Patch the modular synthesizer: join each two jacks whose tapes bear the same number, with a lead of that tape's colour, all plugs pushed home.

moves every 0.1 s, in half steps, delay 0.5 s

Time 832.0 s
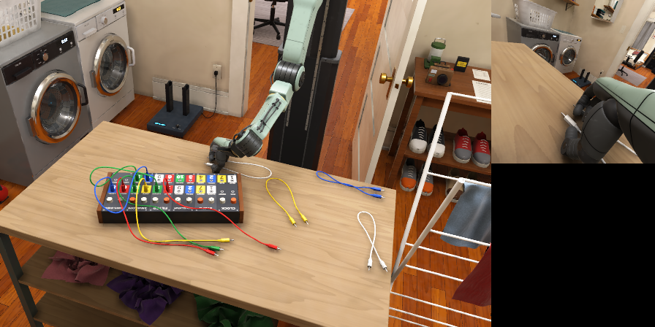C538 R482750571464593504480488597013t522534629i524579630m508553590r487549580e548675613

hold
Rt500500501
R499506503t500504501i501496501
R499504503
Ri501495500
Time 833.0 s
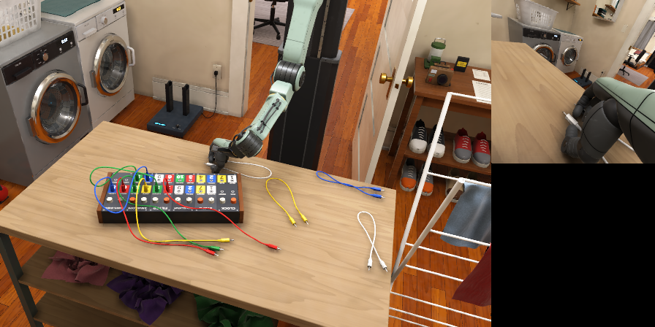C538 R482750571464593504479488597008t523538629i524576631m508553590r487549580e548675613

Rt500501499i501498498
R501504502t500505497i501494496m500500497r500500497
Rt500502499i500498498m500499496r500500496
Rt500503500i500497500
Rt500503500m500500498
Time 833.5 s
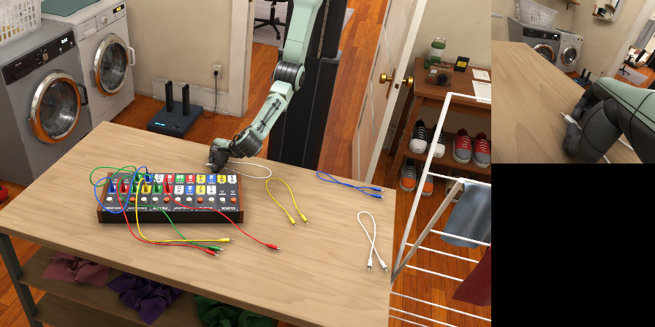C538 R482750571464593503479488597002t523540628i524569631m508553590r487549580e548675614

Rm500500498r500500499
hold
hold
hold
R500478500499498503500i500497498
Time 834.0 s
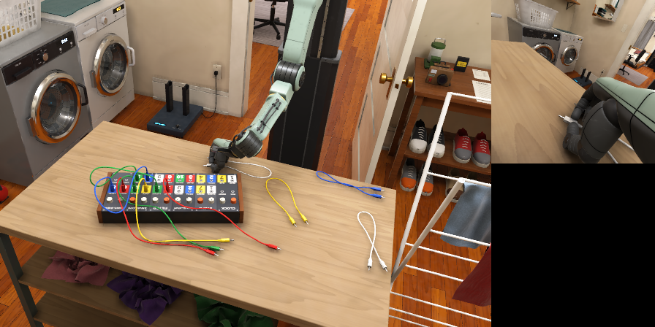C538 R482751571464593503479488597000t523541627i525567630m508552586r487549576e548675614

R500452500498498505500
R498424494496496510500t501505499i501495498
R496404489493492516500t501506498i501495498
R494392479488490520500i501494498r500501499
R490388470488490524500t501507497i501493497
R485386463487490527500t501508497i501492496
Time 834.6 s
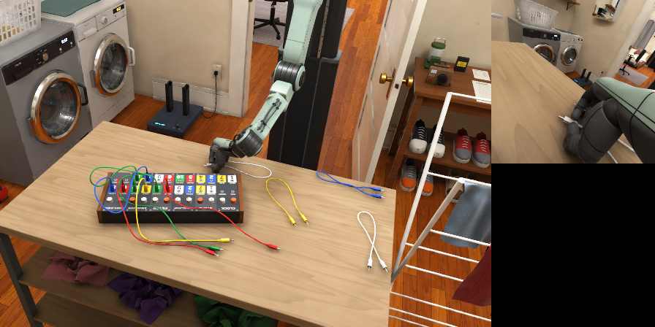C538 R482749571464593503478488597000t522542628i525566631m508552584r487549576e549675615

R485388461486490529500t501509496
R483386462484488530500i502491495m500500499
R486384465485488532500
R488384470485488532500t502510495i502490494r500500499
R490382474485486532500
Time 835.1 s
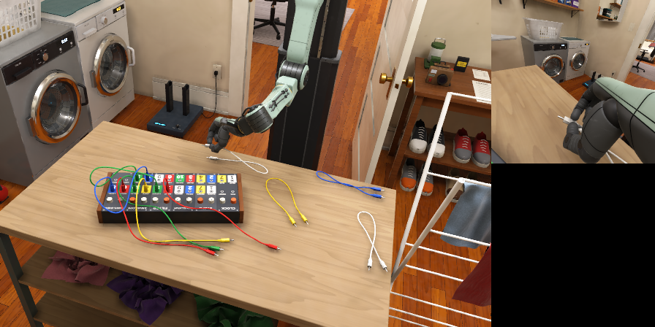C538 R480722566450586492473493596000t522542629i525566631m508552584r487549575e553678622

R491382478487486531500t502512495i502489494m500501499
R493382483488488529500
R494380485488488529500t502513494i502488493r500500499
R495378487488486529500
R496378491489486526500t502514493i503487492m500500499
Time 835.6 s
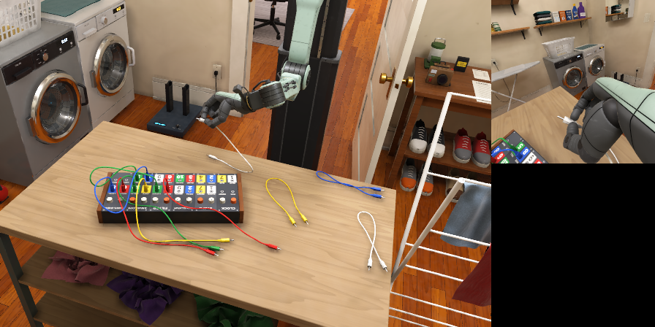C538 R475691556431568475464498593000t522542629i525566631m508552583r487550574e555678621

R495378493492486524500
R496378495494486522500t502514492i503486491r500500499
R497376497493486520500t503515492i501485490m500500499
R497376497494486517500
R499378496495486515500t503516491i503484489m500500499r500501499
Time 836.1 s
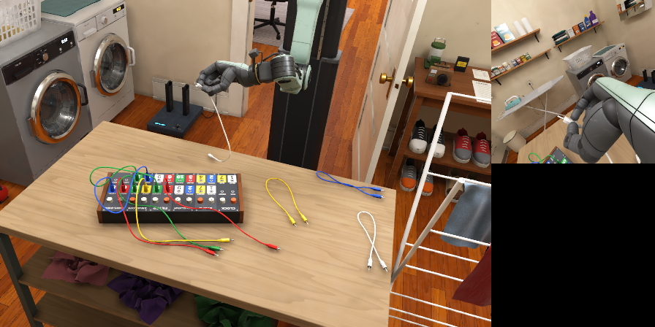C538 R473657551421545459453498588000t522543629i524566632m508553582r487550573e556678620

R499376496497486514500
R497376497498486512500t503517490i504483489m500500499r500501499
R497378497499488509500m500500498r500500498
R497378497498488507500m500500497r500501497
R499380498498488505500m500500497
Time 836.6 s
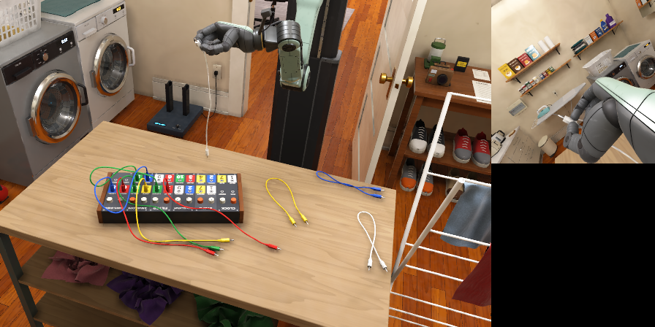C538 R472623549421528446442494581000t523543629i524566632m508553581r487550572e553675613

R499384498498490505500t502513493i503486492m500501497r500501498
R500396500498492505500i503487492r500501498
R499412503499494503500t502515492i503485491
R499434503499496503500t503517490i504483489
R500452500497496503500t502513493i501486491m500500499
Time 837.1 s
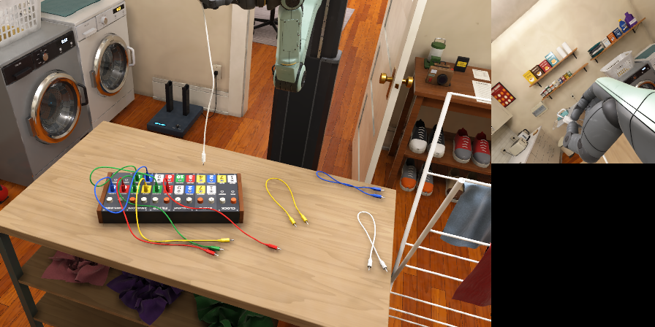C538 R471589548426521436433489574000t523543629i525566632m508553579r487551570e545665593

R502476499t502512493i502487492
hold
R500500500
hold
hold
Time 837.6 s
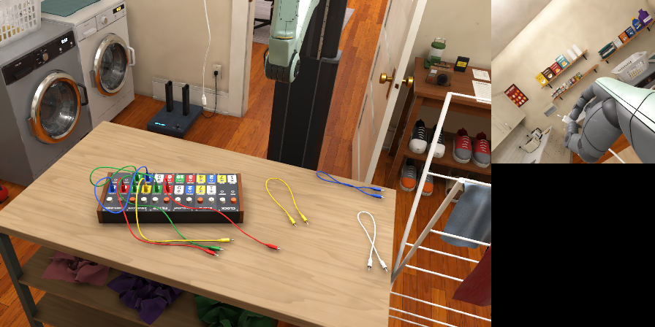C538 R471563548430518431429488569000t523543629i526566632m508554576r487552567e535646573

Rt505513493
hold
Ri495489492
hold
hold
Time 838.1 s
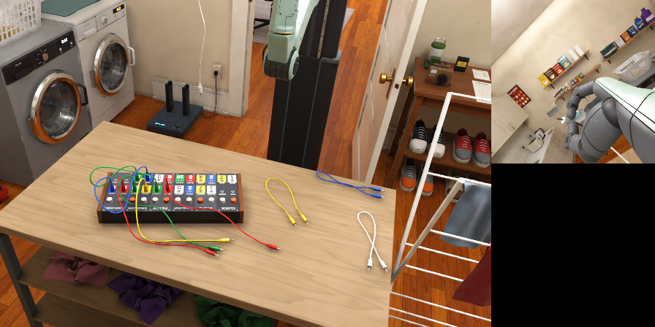C538 R471560547431517430428488568000t522542629i533564631m508554575r487552567e534644571

R500506500t504514493i502489494e500506500
R500516500e500516500
R500526500e499526498
R500534500e499534498
R500542500e501542502
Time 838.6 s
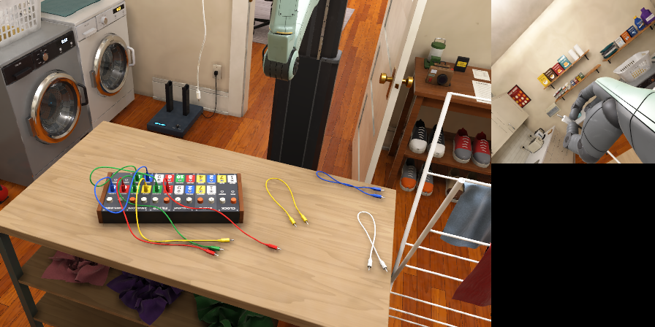C538 R471560547431516430428488568000t523542629i528565631m508554575r487552567e534644571

R500550500e503550507
R500548500e502548506
R500546500e501544504
R500540500e499538498
R500542500e500540500
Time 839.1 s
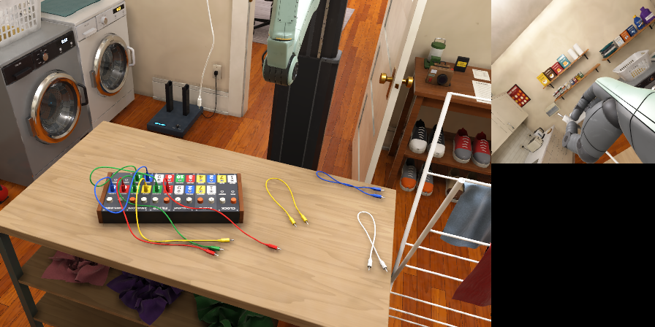C538 R471565547431516430428488568000t524542629i525566631m508554575r487552567e535650571

R500540500e501540497
R500540500e501540497
R500542500e501540497
R500544500e500542500
R500542500e500542500
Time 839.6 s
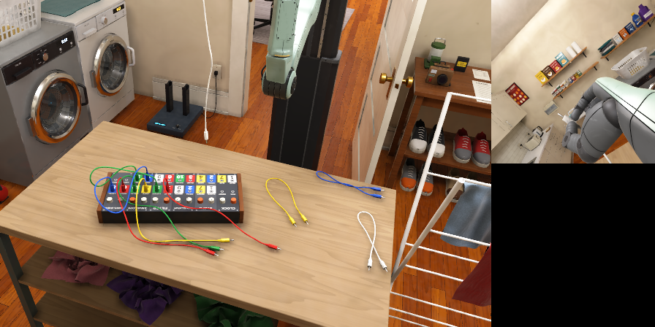C538 R471577547431516430428488568000t524542629i525566631m508554575r487552567e535663573

R500538500e499538498
R501538502e501538497
R501542502e502540499
R500542500e500542500
R500542500e500540500
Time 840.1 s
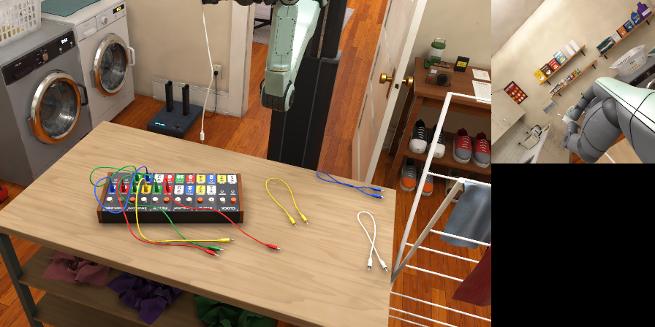C538 R471590547431516430428488568000t524542629i525566631m508554575r487552567e535674573

R500540500e502540499
R500540500e502538499
R500540500e501538497
R500540500e499540498
R500536500e499536496
